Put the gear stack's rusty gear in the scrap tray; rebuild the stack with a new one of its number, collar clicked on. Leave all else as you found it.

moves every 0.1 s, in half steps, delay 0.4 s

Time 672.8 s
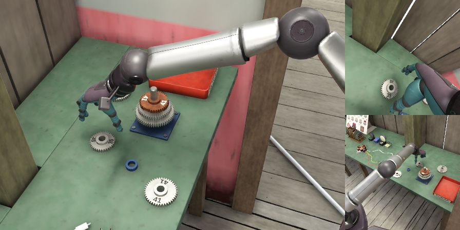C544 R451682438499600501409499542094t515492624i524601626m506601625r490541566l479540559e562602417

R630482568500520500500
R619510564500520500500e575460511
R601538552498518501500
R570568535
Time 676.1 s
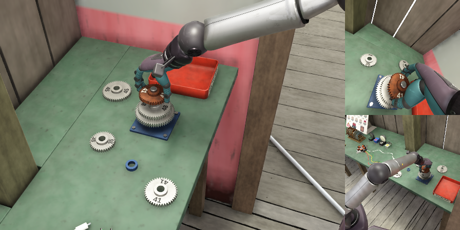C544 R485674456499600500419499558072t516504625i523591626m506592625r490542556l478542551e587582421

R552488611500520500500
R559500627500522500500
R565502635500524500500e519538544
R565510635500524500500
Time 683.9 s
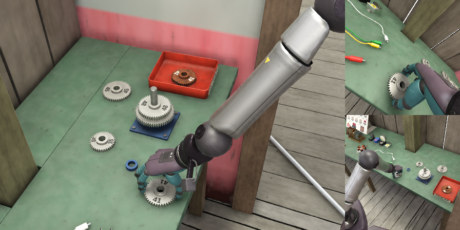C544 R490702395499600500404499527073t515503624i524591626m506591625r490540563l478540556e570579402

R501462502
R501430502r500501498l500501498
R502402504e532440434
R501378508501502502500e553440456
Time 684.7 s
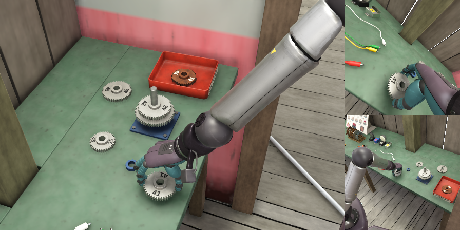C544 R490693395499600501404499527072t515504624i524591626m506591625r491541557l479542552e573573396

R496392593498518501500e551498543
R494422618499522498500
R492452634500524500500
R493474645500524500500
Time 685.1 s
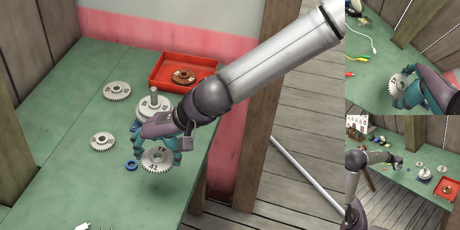C544 R489673400499600501405499531072t515504624i524591626m506591625r490542556l478541551e585566397

R492486649500524500500
R492492649500524500500
R491494647500522500500
R494500638501522502500
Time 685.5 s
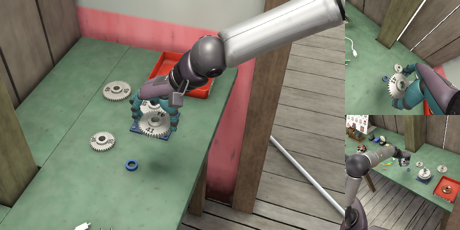C544 R487662418499600500409499541072t515504624i524591626m506591625r490543556l478541551e592566404

R496508622501518502500e480550550
R496518593501514502500e481546543
R497524560
R501522532
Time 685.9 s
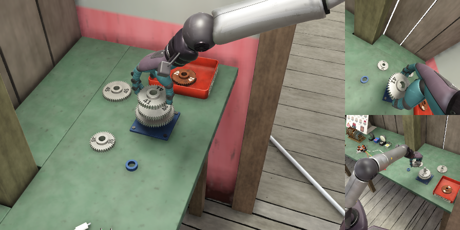C544 R486661441500600500415500552072t515504624i524591626m506591625r490543556l478541551e591572411

R502514514
hold
hold
hold
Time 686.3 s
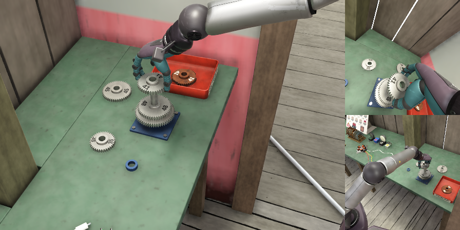C544 R485665455499600500419499558072t515504624i524591626m506591625r490543556l478541551e589578418

hold
R504496498
R504500498
R504504498
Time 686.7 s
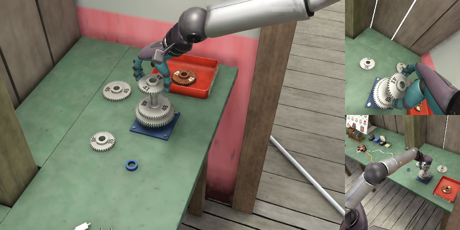C544 R485667456499600500419499558072t515504624i524591626m506591625r490543556l478541551e588580419

R504506498
R504510498
R504514498
R504526498
R502540499
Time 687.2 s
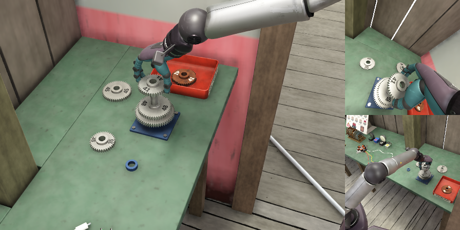C544 R485668456499600500419499558072t515504625i524591626m506591625r490543556l478541551e588580419

R502550499
R502552499
R504546498
R504540498t501523498i499489500m501488499
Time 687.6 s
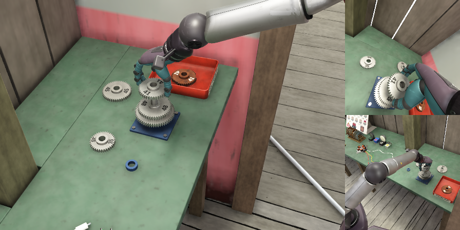C544 R485671456499600500419499558072t515504625i524591626m506591625r490543556l478541551e587580419

R504526498t500508500i500496500m500496500
Rt500499500i500501500m500501500
Rt500497500i500503500m500503500
R503498501t500495500i500505500m500505500
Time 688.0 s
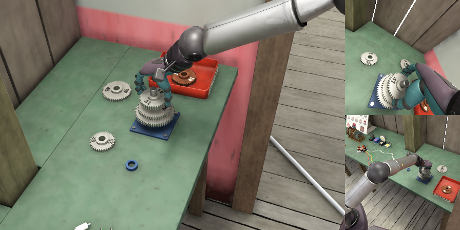C544 R485680456499600500419499558072t515504625i524591626m506591625r490543556l478541551e584583420

Rt500494500i500506500m500505500r500498504l500500503
Ri500503500r500499503l500499503
Rt500499500r500498506l501498506
Ri500499500r500499504l500499503
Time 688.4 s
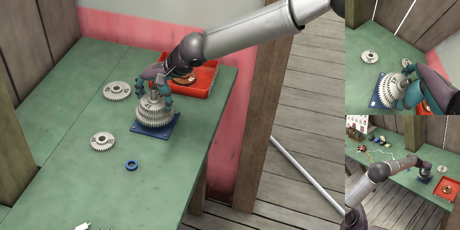C544 R485683456499600500419499558078t515501624i524594626m506594625r490543556l478541551e583584420

R504494498t501499500i500501500m500502500r500500504l500500503
R504476498r500500502l500500502
R504452498r500500502
R502420499t500499500r500500502e524484500
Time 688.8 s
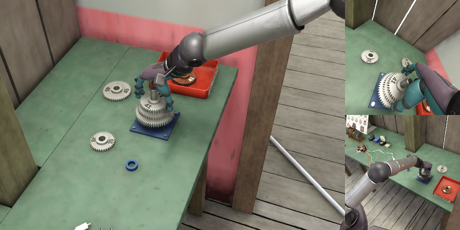C544 R485683456499600500419499558087t514496624i524598626m506598625r490541561l478540556e582584420

R500400500t500504500i500496500m500495500r500499502l501499502e528480499
R483398490500496500500t500508501m500496500r500499501l501499501e516488497
R460414478500494500500t500503500m501497500e494502496
R428444459500488500500t500509501i499496501m500495500r500500499e462522499
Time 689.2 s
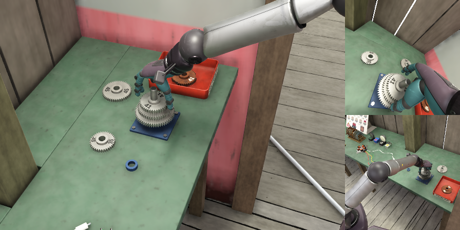C544 R485680456499600500419499558090t515494624i524599626m506600625r490541564l478540558e583583420

R403474446500484500500t500499500i499500500m500499500r500500501
R388498437500480500500
R380514434500480500500i500501499
R385534436500482500500
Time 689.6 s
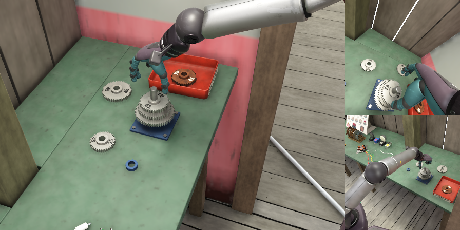C544 R482666454499600501418499557080t515500625i524595626m506596625r490540566l479539559e587580419

R391556440500484500500
R413584450500486500500r500500499
R434604463501490502500e430590493
R462614477e447580499
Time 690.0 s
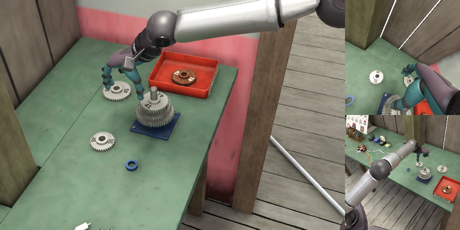C544 R464665445499600500412499548080t515499625i523595625m506595625r490540567l479539559e576587418

R482610488e462570503
R493592494
R499570498
R502542499
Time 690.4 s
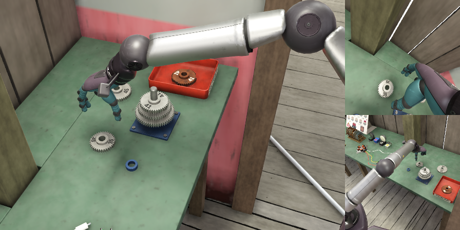C544 R450678438500600500409500542080t515499625i523595625m506595625r490540566l479539559e563599416

hold
R504506500500500500500
hold
hold
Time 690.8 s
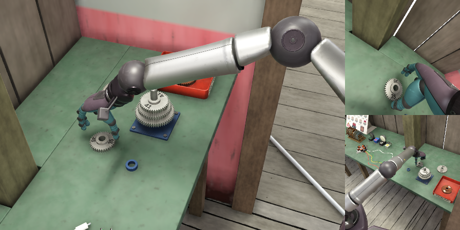C544 R449693437499600500409499541080t515499625i523595625m506595625r490540566l479539559e558608416

hold
R504514498
R504530498
R503540497
R503536497t500504499i500493500m500494500
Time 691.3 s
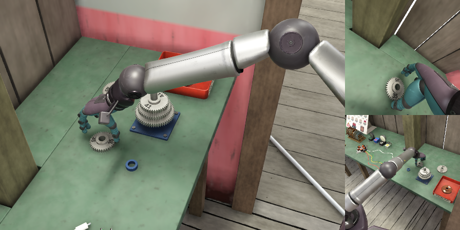C544 R449695437499600500409499541080t515499625i523595625m506595625r490540566l479539559e558609416

R504526498t500510499i500487500m500488500
Rt500511500i500488500m500488500
Rt500505500i500499500m500495500
Rt500506500i500498500m500499500
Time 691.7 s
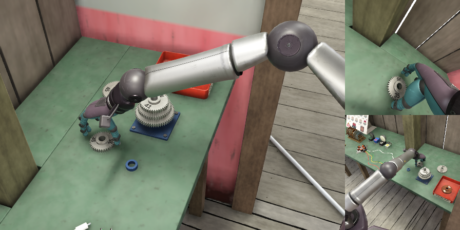C544 R449699437499600500409499541080t515499625i523595625m506595625r490540566l479539559e557611416

Rt501518499i500492500m500494499r500501498l500501498
Rt501528497i499486499m500488498r500500497
Rt502531496i499485499m500486498r500500497l501500497
Rt502531495i499483498m500485497r500500497l501501498
